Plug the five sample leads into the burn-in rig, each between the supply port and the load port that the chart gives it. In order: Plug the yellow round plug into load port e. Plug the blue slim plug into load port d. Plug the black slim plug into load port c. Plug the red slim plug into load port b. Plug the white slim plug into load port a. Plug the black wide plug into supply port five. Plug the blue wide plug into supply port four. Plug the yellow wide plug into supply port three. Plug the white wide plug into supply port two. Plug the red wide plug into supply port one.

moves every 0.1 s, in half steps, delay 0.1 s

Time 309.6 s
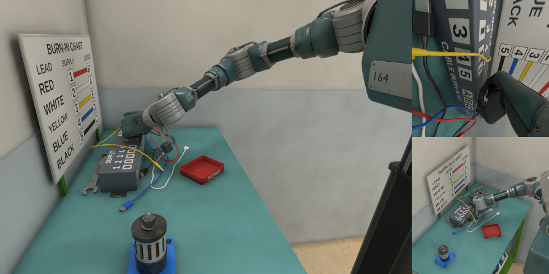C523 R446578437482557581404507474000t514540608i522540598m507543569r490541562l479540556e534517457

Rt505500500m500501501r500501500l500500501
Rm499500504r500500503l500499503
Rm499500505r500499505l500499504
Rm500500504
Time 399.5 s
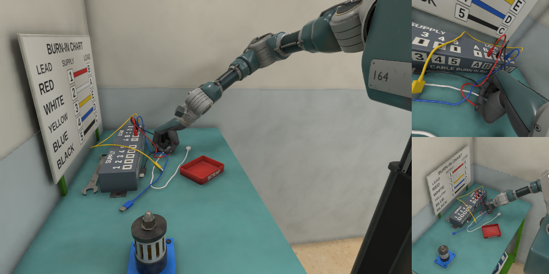C523 R470595435493598483406499535000t518540606i519553608m506544572r490540564l479539558e556507476

Rm500500497r500500497
R504504498m500500497r500500497l500500498
Rm500500497r500500497l500500498
Rm500500497l500500498
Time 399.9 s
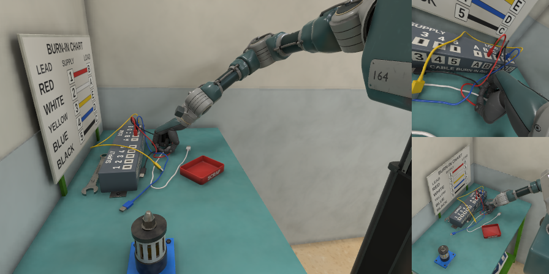C523 R470595435493598483406499535000t518540606i519553608m506544569r490540561l479540555e556507476

Rm500500497r500501497l500501498
Rm500500497l500501498
Rm500500497
Rm500501498r499501499l500501499
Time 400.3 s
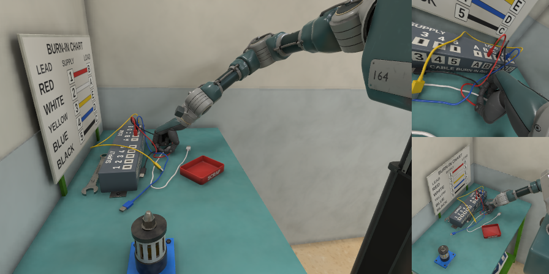C523 R470595435493598483406499535000t518540606i519553608m506544565r490541557l479541552e556507476

Rl500501499
Rr500502499
R504502498t501510494i502489493
R504494498501500498500t502514491i503485490r500501500
R504486498t502515491
R505478497t501514491
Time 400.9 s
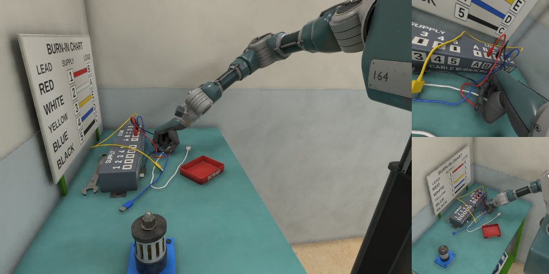C523 R471594435494598484406500535000t518540606i520553608m506545563r490543556l478542551e557507476

R508474496500504500500t501509495i502490494r500501499
R517472496500512500500t500507496i501492495
R522472495501518498500
R524476494501518498500
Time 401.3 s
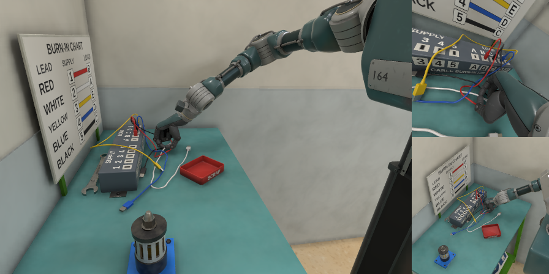C523 R472590435493598484408500539000t518540606i519553608m506545563r490543556l478542551e558505478

R516482493500512500500
R511490496500506500500
hold
hold
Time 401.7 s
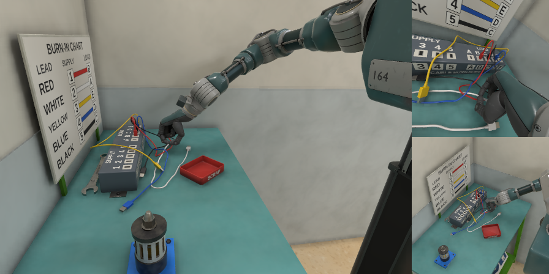C523 R475586434492599485412500547000t518540606i519553608m506545563r490543556l478542551e559504478

R501500498
hold
hold
R503500497
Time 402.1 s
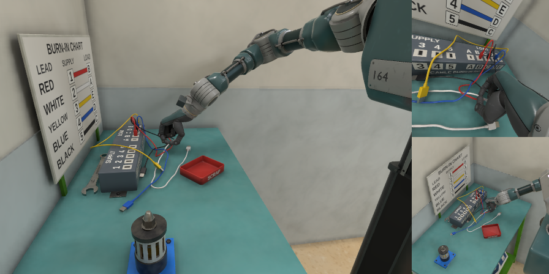C523 R475586434492599485412500547000t518540606i519553608m506545563r490543556l478542551e559504478

hold
hold
hold
hold
hold
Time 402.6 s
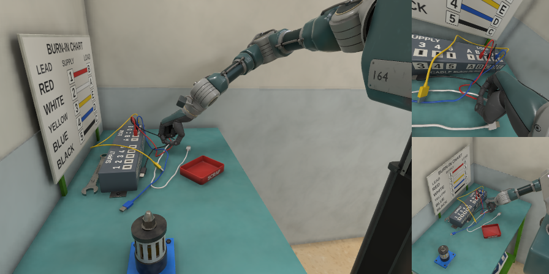C523 R475586434492599485412500547000t518540606i519553608m506545563r490543556l478542551e559504478

R516500500500510500500
R531502500500522500500
R544504500500532500500
R548504501500536500500
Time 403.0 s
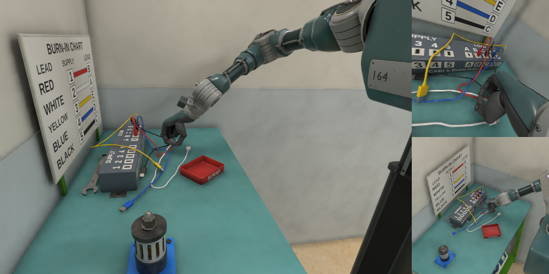C523 R478587434491599485416500554000t518540606i519553608m506545563r490543556l478542551e560504479

R551506504500536500500
R550506503501536498500t501509495i502490494
R548506501501538498500t501508495i502491494
R547506500501538498500i502492495
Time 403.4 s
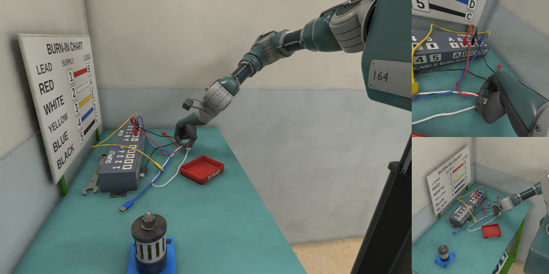C523 R489588435487598489435500576000t518540606i519552608m506545563r490543556l478542551e561506479

R546506502501536498500t501509495i502490494
R543506502500536500500t500511494i501489493
R543506502500538500500t499507496i498493495
R541506503501536498500i501492495e491506495
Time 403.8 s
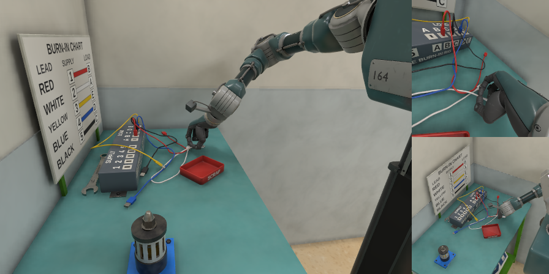C523 R497589436484598492455500589000t518540606i520552608m506545563r490543556l478542551e560508478

R537506502500532497500
R531508500498526499500
R521512500500516500500
R513514500
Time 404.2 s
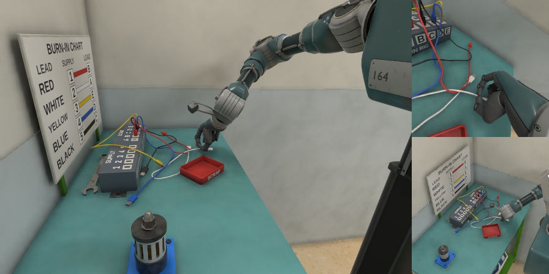C523 R504590437483598496477500597000t520539607i524552608m506545563r490543556l478542551e559509477

R508516499501502498500
R507514498
R504510498
hold
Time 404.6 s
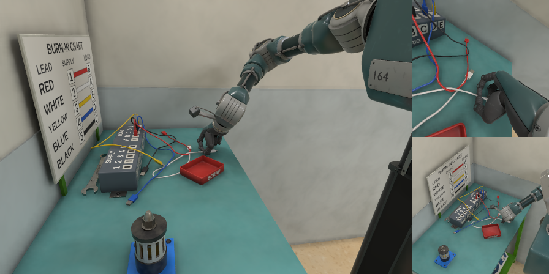C523 R506594437484599497480500598000t520539607i524552608m506545563r490543556l478542551e558511476

R503500500t498508496
Rt499510495i497492495
hold
Rt499505497i498496496m500499502r500499502l500499501
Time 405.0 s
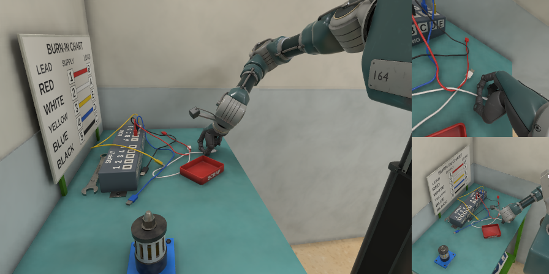C523 R506594437484599497480500598000t520539606i523552608m506545563r490543556l478542551e558511476

Rt499495499i499507499m500498507r500498506l501499503
Rt499489500i498513499m500499509r500499506l501498507
Rt499487502i497514500m500501507r500498508l500499504
Rm500500505
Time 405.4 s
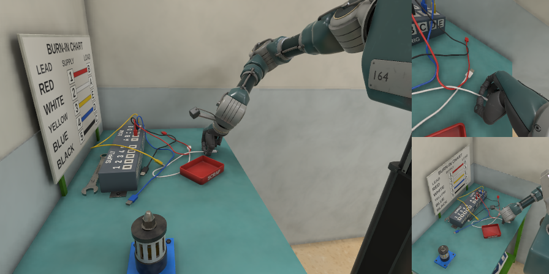C523 R506594438484599497480500598000t518535606i519558607m506543569r490542561l479540554e558511476

Rt500494501i499506501m500500502l500500502
Ri500501500m500500501
Rm500500501
Rt500499500l501499502
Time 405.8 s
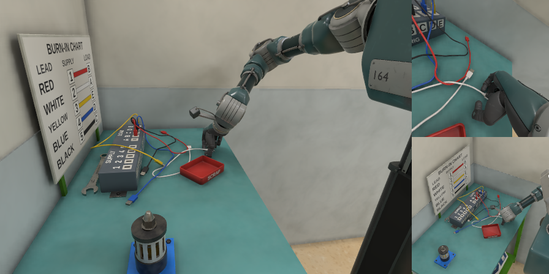C523 R506594438484599497480500598014t517526606i517568608m506544574r490540566l478540558e558511476

Rt500504499i501496499m500500499r500500499l501500500
Rt500508498i501493498m500500497r500500497l500500498
R501498498t500509497i501492497l500500497
R501494498t500498501i499502501m500500502r500500501l500500501
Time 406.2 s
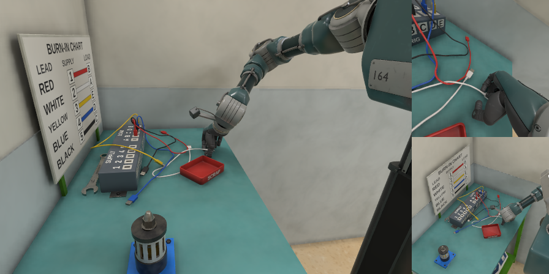C523 R506594437484599497480500598009t517529606i518564607m506544573r490540565l479539558e558511476

R501490498i499505502m500500502
R503484497m500500502
R504476498l500500501
R503468500
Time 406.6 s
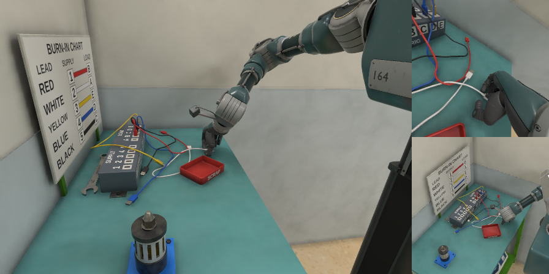C523 R506592437484599497480500598012t517528606i517566608m506544574r490540566l479539559e559510477

R500462500
R501452498497494500500
R501446498496488502500
R503446500492478501500
